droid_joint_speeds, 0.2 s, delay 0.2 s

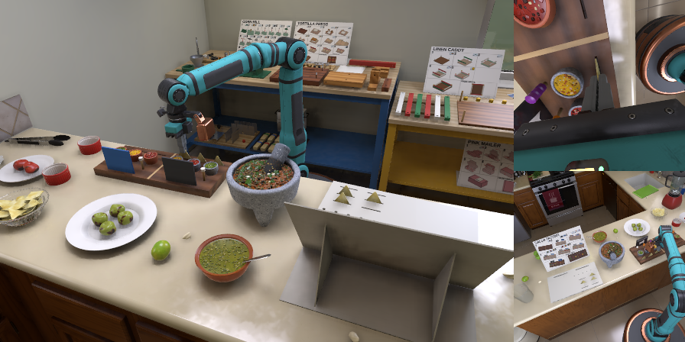R joints 8 -3 101 0 83 -120, 617 -78 73, 0 0 -100, -93 -37 -1, 1. Base. Camera 1301 983 738, -60 -59 -54, -68 73 -5

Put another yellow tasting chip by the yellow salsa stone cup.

[0.00, 0.01, 0.03, 0.00, -0.04, 0.00, 1.00, 0.000, 0.000, 0.00]
